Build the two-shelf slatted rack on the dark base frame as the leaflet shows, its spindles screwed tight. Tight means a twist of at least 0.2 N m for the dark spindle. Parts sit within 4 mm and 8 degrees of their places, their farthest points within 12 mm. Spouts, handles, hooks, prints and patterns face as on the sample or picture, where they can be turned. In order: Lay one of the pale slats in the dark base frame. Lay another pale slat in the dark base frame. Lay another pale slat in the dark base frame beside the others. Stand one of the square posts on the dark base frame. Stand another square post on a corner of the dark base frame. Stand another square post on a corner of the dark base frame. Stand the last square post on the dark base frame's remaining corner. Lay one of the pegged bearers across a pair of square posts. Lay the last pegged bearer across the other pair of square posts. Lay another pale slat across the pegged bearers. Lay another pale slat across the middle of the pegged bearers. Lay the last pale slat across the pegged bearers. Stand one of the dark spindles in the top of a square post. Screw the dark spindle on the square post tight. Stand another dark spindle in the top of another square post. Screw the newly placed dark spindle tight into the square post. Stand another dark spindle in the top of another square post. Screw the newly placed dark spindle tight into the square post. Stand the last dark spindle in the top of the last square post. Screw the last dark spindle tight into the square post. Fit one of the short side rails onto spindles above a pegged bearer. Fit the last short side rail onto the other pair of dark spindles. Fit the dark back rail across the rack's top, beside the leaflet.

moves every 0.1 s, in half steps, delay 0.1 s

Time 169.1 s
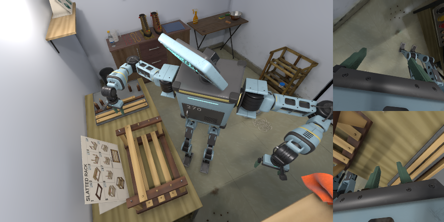C550 R392717432501600500408501540043e425660499 L623739325500600500408500539110e683669372

R450554609500556500500e544498542
R450558609500558502500e537500532
R451564605502558502500e527506523
R454574598502556500500e514512512
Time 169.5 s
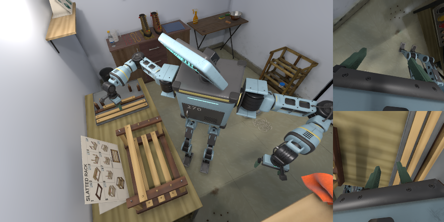C550 R380731459500600500437500578043e436660510 L623740325500600500408500539110e683669372

R460588583500550500500e502518502
R470598560500538502500e489522492
R482598538502524502500e480524485
R491582517502512500500e481522483
